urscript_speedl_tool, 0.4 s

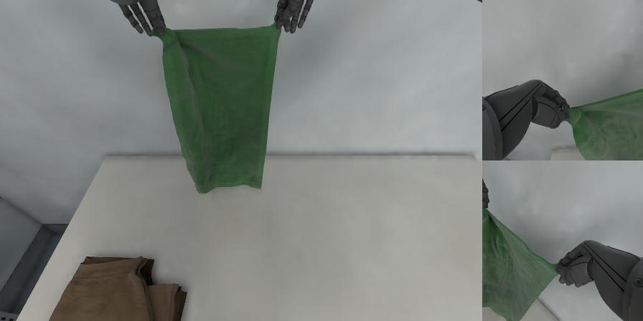R 81 148 477, -27 96 8, -21 -13 97, 0, tips 19 45 101, 18 53 108, 4 33 99, -11 38 102, -23 40 92. L -156 150 471, 13 93 33, 35 27 -90, 0, tips 12 -37 103, 18 -50 106, 4 -49 107, -10 -41 102, -23 -43 92. Base. Head 0 49. Camera 1500, 0 75 66, 100 0 0

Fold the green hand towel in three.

speedl(in_tool([-0.010, 0.079, 0.009, -0.08, 0.01, 0.00]), a=5) # right
rq_move(255) # right
set_thumb([0.000, 0.000, 0.000]) # right
set_index([0.000, 0.000, 0.000]) # right
set_middle([0.000, 0.000, 0.000]) # right
set_ring([0.000, 0.000, 0.000]) # right
set_little([0.000, 0.000, 0.000]) # right
speedl(in_tool([0.014, -0.077, 0.025, 0.02, 0.00, 0.00]), a=5) # left
rq_move(255) # left
set_thumb([0.000, 0.000, 0.000]) # left
set_index([0.000, 0.000, 0.000]) # left
set_middle([0.000, 0.000, 0.000]) # left
set_ring([0.000, 0.000, 0.000]) # left
set_little([0.000, 0.000, 0.000]) # left
set_base([0.000, 0.000, 0.000])
set_head([0.00, 0.00])
